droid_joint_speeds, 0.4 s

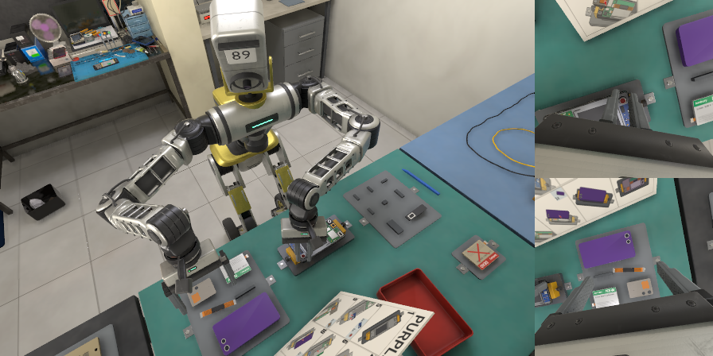R joints 84 60 -56 95 -101 101 27, 507 -348 134, 35 2 -94, 4 -100 0, 110. L joints 97 0 -90 72 -96 80 46, 508 -93 48, 27 -13 -95, -45 -89 0, 18. Torso joints 242. Base. Camera 766 -285 763, -59 25 -76, 47 88 -7

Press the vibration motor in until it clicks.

[0.00, 0.00, 0.00, 0.00, 0.00, 0.00, 0.00, 0.00, 0.03, 0.00, 0.02, -0.01, 0.02, 0.02, -0.01, 0.84, 0.000, 0.000, 0.000, 0.000]
